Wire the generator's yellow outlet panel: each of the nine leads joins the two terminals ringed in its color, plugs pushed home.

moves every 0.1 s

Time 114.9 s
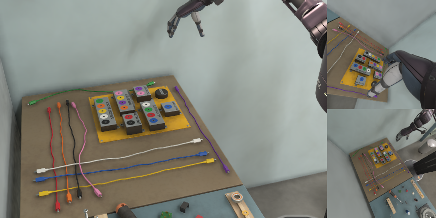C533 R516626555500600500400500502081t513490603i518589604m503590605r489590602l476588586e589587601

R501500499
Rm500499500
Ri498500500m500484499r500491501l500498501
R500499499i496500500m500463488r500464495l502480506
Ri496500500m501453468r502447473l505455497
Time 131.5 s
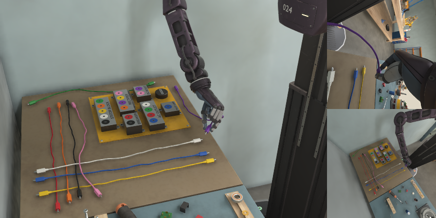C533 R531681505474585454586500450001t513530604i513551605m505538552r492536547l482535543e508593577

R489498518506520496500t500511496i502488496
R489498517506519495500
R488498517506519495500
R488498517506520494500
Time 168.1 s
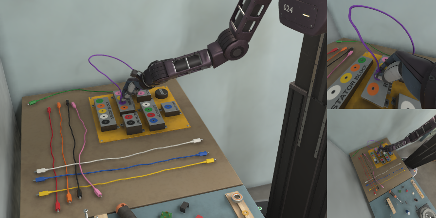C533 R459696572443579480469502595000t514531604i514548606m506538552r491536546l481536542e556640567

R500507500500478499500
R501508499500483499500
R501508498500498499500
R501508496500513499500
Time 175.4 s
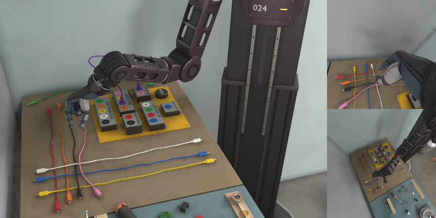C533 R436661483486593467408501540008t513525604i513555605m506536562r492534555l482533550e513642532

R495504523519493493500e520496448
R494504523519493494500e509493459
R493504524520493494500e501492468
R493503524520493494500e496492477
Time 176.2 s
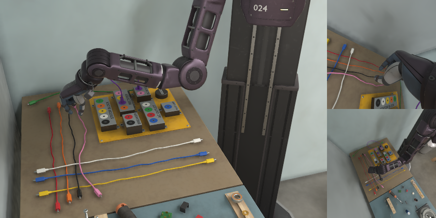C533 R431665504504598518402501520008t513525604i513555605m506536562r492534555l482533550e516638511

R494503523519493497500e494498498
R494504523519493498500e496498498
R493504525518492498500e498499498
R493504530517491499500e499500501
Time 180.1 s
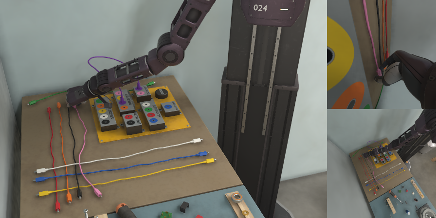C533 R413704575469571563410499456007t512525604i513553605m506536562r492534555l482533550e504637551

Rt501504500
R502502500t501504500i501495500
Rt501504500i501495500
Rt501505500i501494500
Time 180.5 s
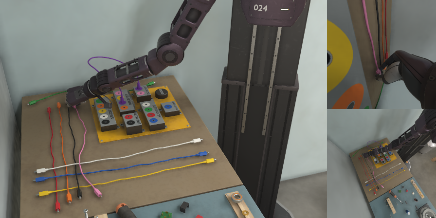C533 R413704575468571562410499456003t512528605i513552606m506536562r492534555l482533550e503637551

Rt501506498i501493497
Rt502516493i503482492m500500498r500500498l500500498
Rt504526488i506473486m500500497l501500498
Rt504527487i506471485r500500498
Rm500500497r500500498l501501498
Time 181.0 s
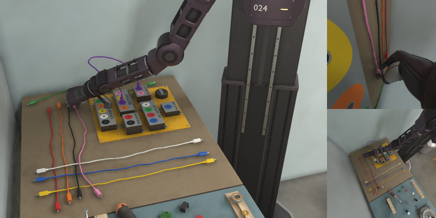C533 R413704575468571562410499456000t512531604i513550605m506536560r492534553l482533548e503637551

Rr500500498
Rm500500497r500500498l500500498
R503501501t504524488i505474486r500500498l500500498
R503498501
R503492501499501499500t504523489i505475487m500500497r500500498l500500498
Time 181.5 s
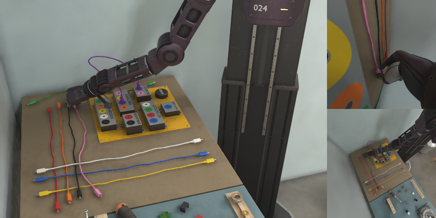C533 R413704575469571563410499456000t512532603i514550605m506537556r492534550l482533545e504637551

R504484501498503499500t504522490r500501498l500501498
R505477500496506498500t504519492i504478490
R507475500494509497500t503511496i502486495m500501498r500501498
R509476501492513497500t502508497i502489496l500501499
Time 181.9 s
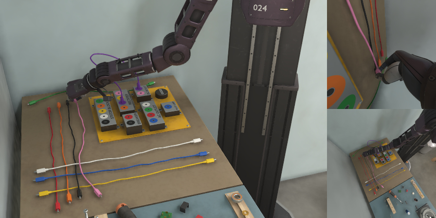C533 R415697575475575561407500462000t513531604i513549605m506537553r492535548l482534543e509639554

R510477501490515497500r500501499
R511478501489517497500t501510497
R511478502488517497500
R512479503488517498500
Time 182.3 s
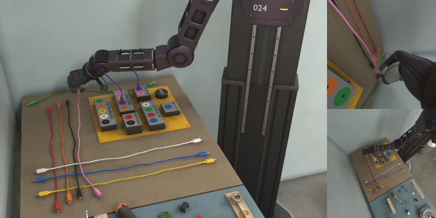C533 R419689576490584553401500483002t513529604i513549605m506538552r492536547l482535543e512640552

R512479503488517499500
R512478503489517500500
R512478503489517500500
R512479502489517500500t502514495i502488495e497501485
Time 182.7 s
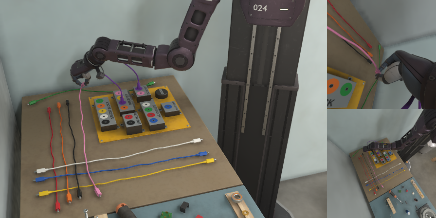C533 R424681577501592540400499505002t513529604i513549605m506538552r492536547l482535543e513641549

R512479503488517501500t501511496i501490496
R512480503488517502500t502512496i502489496
R514483503489517503500
R516486503489517503500t501510497
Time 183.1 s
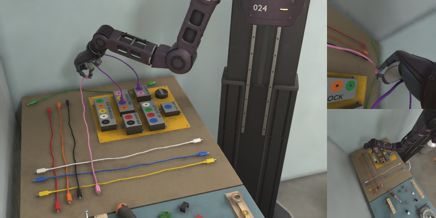C533 R428674578506597525403499525001t513530604i513549605m506538552r492536547l482535543e512641543

R517490503489517504500
R518492504489517505500
R519494504490517505500t501507498i501493498m500500501l500500501
R519494504490517505500m500500502r500500501
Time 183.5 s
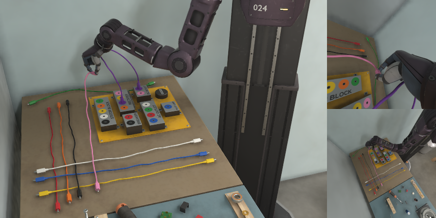C533 R435671579504600508413499549002t513529604i514549605m506538553r492536547l482535543e514642538

R519494504490517506500m500500503r500500502l501499502e504501481
R520495503491517507500e501499474
R520495503491517508500e498497468
R520495503492517508500e495494467
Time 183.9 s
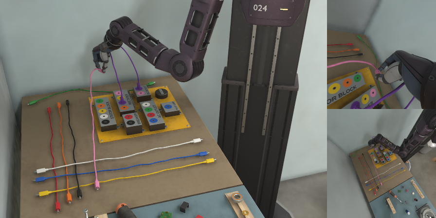C533 R442669580494600495426499567002t513529604i514550605m506538555r492536549l482534545e515642529

R520496503492517508500e494493468
R520496503493517509500r500499501l500500501e493491468
R520495503493517509500m499499501e494491472
R521495502493517510500e499493476
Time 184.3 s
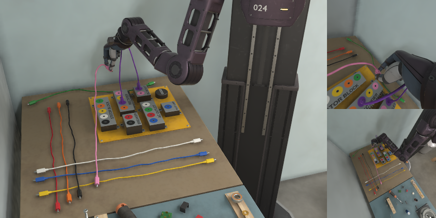C533 R449667581480597487443499582002t513529604i514550605m506537556r492535550l482534545e513639517

R521495502494516510500e503495481
R521496502495517510500
R520495503496517510500
R520496502496517511500
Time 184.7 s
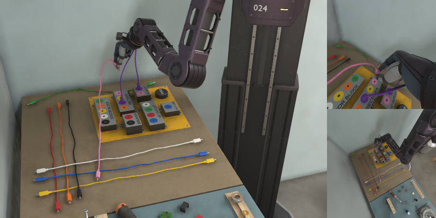C533 R456665582464592486463500593001t513529604i514550605m505537556r492535550l482534545e515637510

R520496502496517512500
R521499502497517512500
R521504502498517511500
R521512501498517512500
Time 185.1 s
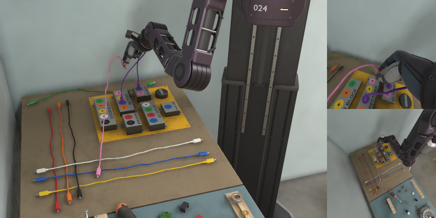C533 R463665583448585492485500599001t513529604i514549605m505537556r492535550l482534545e518634503

R521520501499517512500
R521527501500517512500
R520531501501517512500e508494488
R520532502501516511500e509497493
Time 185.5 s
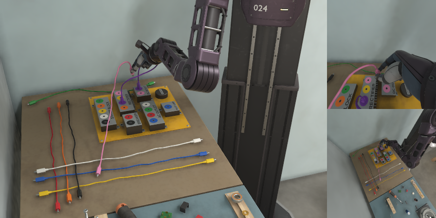C533 R470672584436577503504500600001t513529604i514550605m505537556r492535550l482534545e523632497

R519530501501515510500e513500498
R515523501501512508500e515503501
R510515500501508506500e511502501
R506508500501504503500e505501501
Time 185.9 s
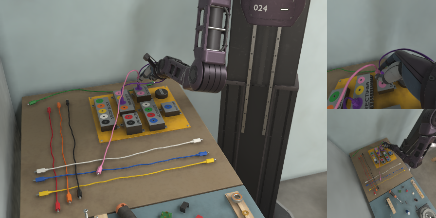C533 R476683585428567517523500597001t513529604i514550605m505537556r492535550l482534545e528633497

R503503500501502501500e501500500
Rt501509497i501490497m500501499r500501499l500500499e499500500
Rt501511496i501489496m500501498r500501498
hold
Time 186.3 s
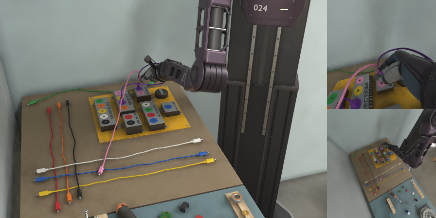C533 R476684585428567519525500597001t512529604i514549605m505537555r492535549l482534545e528633497

Ri502489496m500500498r499501498l500501498
R501500499
R501504500499500501500
R502509500
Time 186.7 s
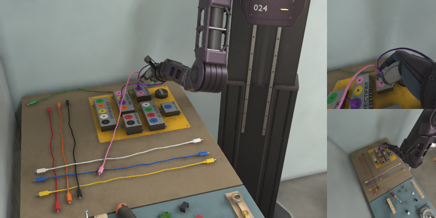C533 R476684585428566519525500597001t512529604i514549605m505537553r491536547l482535543e528633497

R503514501498500502500
R503517500498500502500
R502515500e501504507
R501511500
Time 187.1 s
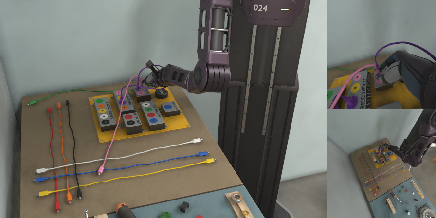C533 R477690586426565517525503597001t512529604i514549605m505537553r491536547l482535543e531635500

R501508500t503511497i501489496m500501499
R501506500
R501505499
R501505499t501513496i501488496
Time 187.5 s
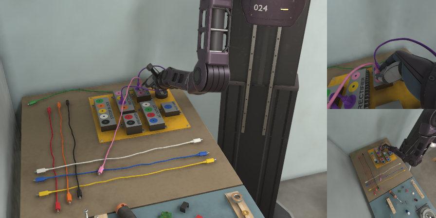C533 R477692586426565517525502597001t514529604i514549605m505538553r491536547l482535543e531635501

Rt501515494i502486494
Rt500517493i502484493
Rt500520492i503482492
Rt501522491i504480491
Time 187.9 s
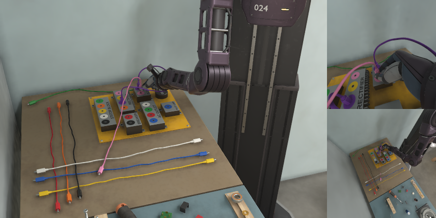C533 R477693586426565518525502597000t514530604i513547605m505538552r491536547l482535543e531636501

Rt501524489i504478489
hold
R499504499
Rt500523490
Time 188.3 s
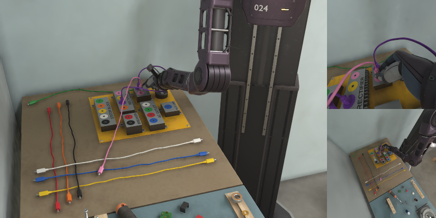C533 R477693586426565518525502597000t515531604i515547605m505538552r491536547l482535543e531636501

R499502498
R499500497
R498499496
R499498496
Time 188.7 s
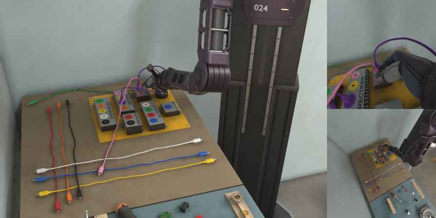C533 R477692585426565517525503597000t513531604i515547605m505538552r491536547l482535543e531635501

hold
hold
Rt503516494i502484493r500500499
Rt503509497i500490496
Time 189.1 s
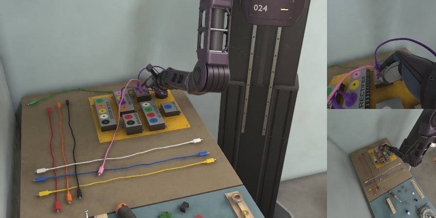C533 R477692584426565517525503597000t511531604i515547605m505538552r491536547l482535543e530635500

hold
Rt503511496i500490496
R500500501t504515495i503486495
R500501502
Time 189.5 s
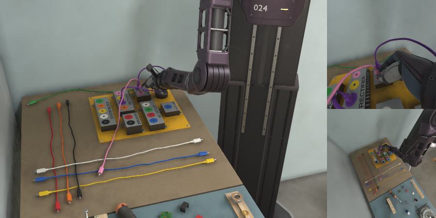C533 R477692585426565517525503597000t512530604i513548605m505538552r491536547l482535543e530635500

R500503502t503515494i502485494
R500504501
R500506500t502517493i502483492
R500507499t502521491i504480490
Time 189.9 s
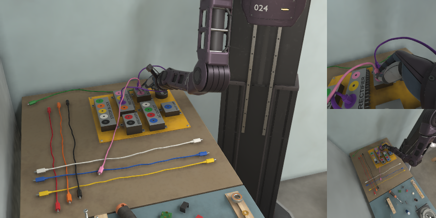C533 R477693585426565518525502597000t514530604i513547605m505538552r491536547l482535543e530635501

R500507499t502524489i505477488e497501501
Rt501528486i505475486
Rt501530484i506473484
Rt501532482i506471482
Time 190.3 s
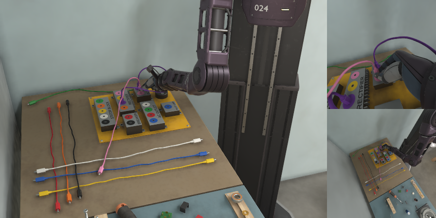C533 R477693586426565518525502597000t516531604i514546604m505538552r491536547l482535543e530636501

Rt501531483
hold
Rt500521491i504480490
R498503498t500505498i501495498
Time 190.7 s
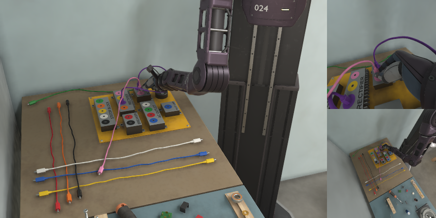C533 R477693586426565518525502597000t516532604i514546604m505538552r491536547l482535543e530636501

R498502498t500498500i500501500
R499501498500500499500t500497500i500503500
R500499498501500499500t499496500i499503500
hold
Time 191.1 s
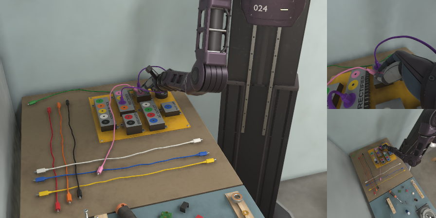C533 R477694585427565518525502597002t516529604i514549605m505538552r491536547l482535543e529635501

R501498499t498497500i499503500m500501503r500500501l500499501
R500499500500500499500t498498500i500503500m500499504r500498505l500498504
R499499500500500497500t498498500m500498507r500499504l500499503e497500500
R498499501500499495500i500502501m500499504r500499506l501499505e496499500
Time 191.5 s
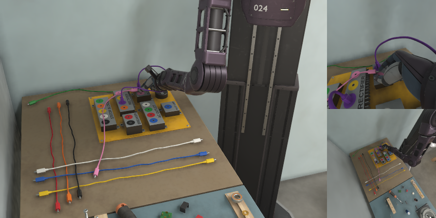C533 R476693585428567518525501597007t514525604i513553605m505537557r491535550l481534546e528635500

R498499501499499494500t499499501e495499500
R499499501499500496500m500500502r500499504l501499503
Rm500500502
Rl500500501
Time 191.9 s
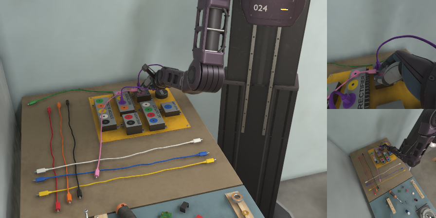C533 R476693586431571517525501597009t513524605i513555606m505537560r491534555l482533549e527635500

Rm500500502
hold
hold
R501496500m500500501
R501491500
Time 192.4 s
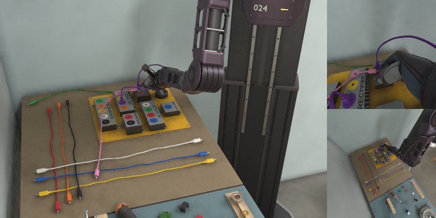C533 R476693586431571517525501597009t513524605i513555606m505537562r491534555l482533550e527635500

R501480499
R501467499501500500500
R500455499
R500448500
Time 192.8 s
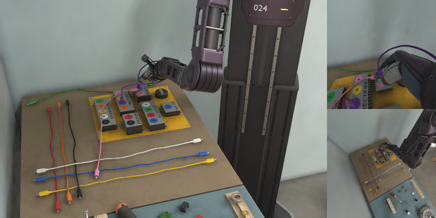C533 R476682586432571518525500597009t513524605i513555606m505537562r491534555l482533550e525632496

R500449500
R501453500
R501464499
R501475499
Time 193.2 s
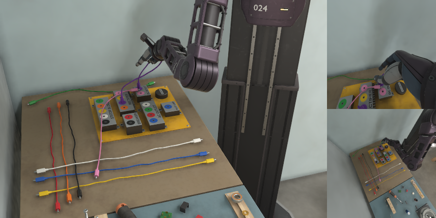C533 R476665586432571518525500597009t513524605i513555606m505537562r491534555l482533550e521627491

R501487500
hold
hold
hold
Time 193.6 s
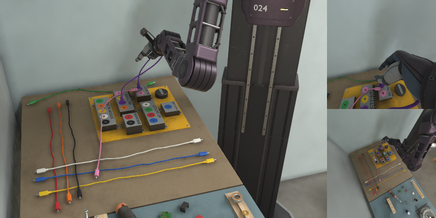C533 R476661586432571518525500597009t513524605i513555606m505537562r491534555l482533550e520627491

R500500499500500498500
R500500500499500496500
R499500500498499492500
R498500501497498488500
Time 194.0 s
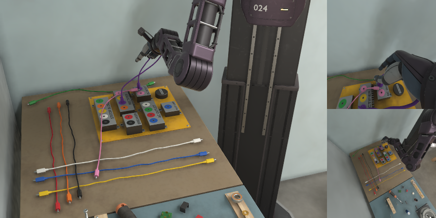C533 R475661586437576516524500597009t513524605i513555606m505537562r491534555l482533550e517626491

R496500501497498484500
R495501502496498482500
R495501502496498481500
R495501502496498481500
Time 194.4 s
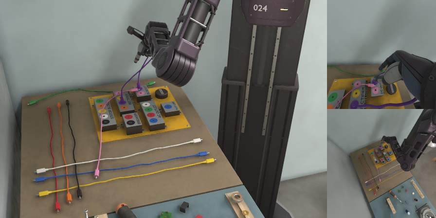C533 R474662586453588511522499598009t513524605i513555606m505537562r491534555l482533550e506623493

R496501501496498481500
R496501501496498481500
R496501501496498481500
R495502502496498481500
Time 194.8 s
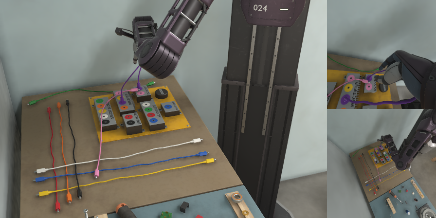C533 R473663587477597505519499598009t513524605i513555606m505537562r491534555l482533550e494618495

R495502502496498481500
R496502502497498481500
R496502501497498481500
R496502501497498481500
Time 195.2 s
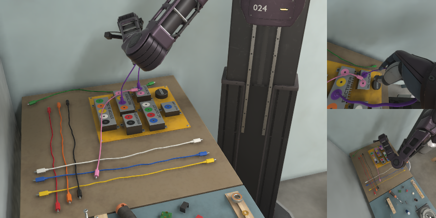C533 R471664587505600499516500599009t513524605i513555606m505537562r491534555l482533550e486614499

R495502501497498481500
R495502502498498481500
R495503502498498481500
R495503501497498481500
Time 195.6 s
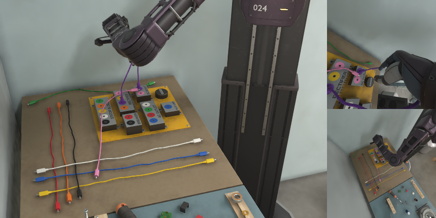C533 R470665588527596497513499599009t513524605i513555606m505537562r491534555l482533550e482613504

R496503501497498481500
R496503501498498481500
R496503502498497481500
R496504501498498480500
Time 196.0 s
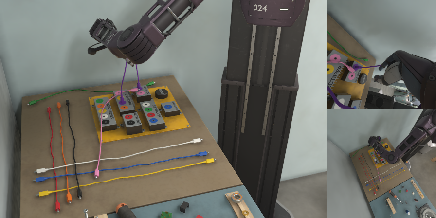C533 R469666588554584495510500600009t513524605i513555606m505537562r491534555l482533550e480614510

R496504501498498480500e490499520
R496504501499498481500e488496520
R496503501499498483500e490497520
R497503501499498485500e492498519
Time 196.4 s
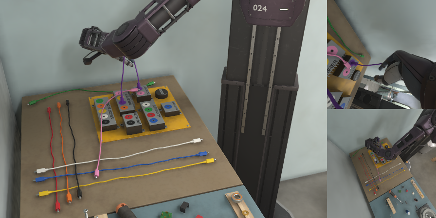C533 R468667589571570495508499600009t513524605i513555606m505537562r491534555l482533550e476614518

R498502500499499489500
R499501500499499494500e495497510
hold
R501500499500500499500
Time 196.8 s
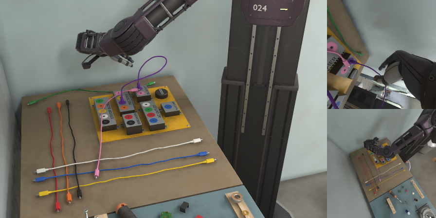C533 R467668589579562496506499600009t513524605i513555606m505537562r491534555l482533550e474613521

hold
R501499499500500500500
hold
hold
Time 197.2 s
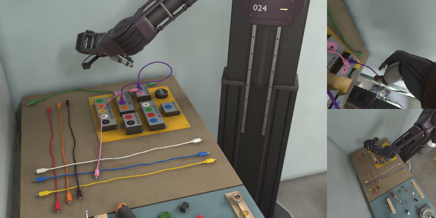C533 R467668589579561495506499600009t513524605i513555606m505537562r491534555l482533550e474613522

hold
R501501500
R501507500e499507502
R501515500e499515501
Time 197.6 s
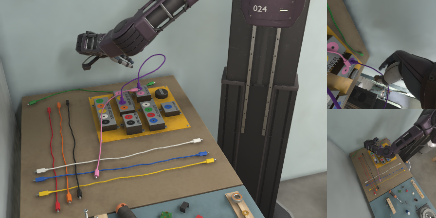C533 R467670589579561495506499600009t513524605i513555606m505537562r491534555l482533550e474614522

R501523499e500523501
R501527499e501526503
R501528499e501526504
R501526500e500525503
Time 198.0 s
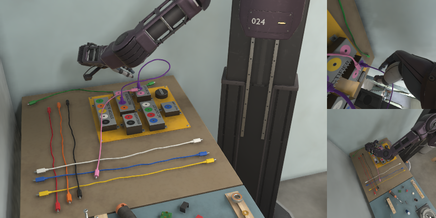C533 R467680589579561495506499600009t513524605i513555606m505537562r491534555l482533550e474623522

R501520500e499522500
R501512499e498517498
hold
R501500499
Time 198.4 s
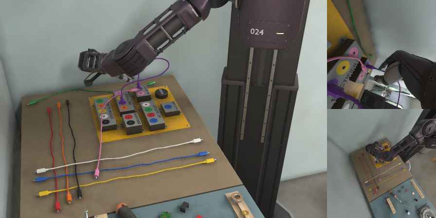C533 R467684589579561495506499600009t513524605i513555606m505537562r491534555l482533550e474630521

hold
hold
hold
R501495500
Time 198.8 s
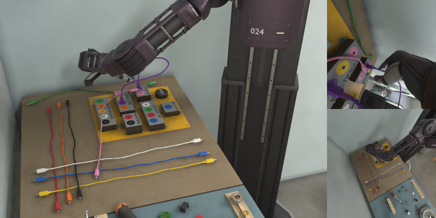C533 R467684589579561495506499600009t513524605i513555606m505537562r491534555l482533550e474630522

R501488500
R501476499e493487490
R501466499e488477486
R502463499e488475487
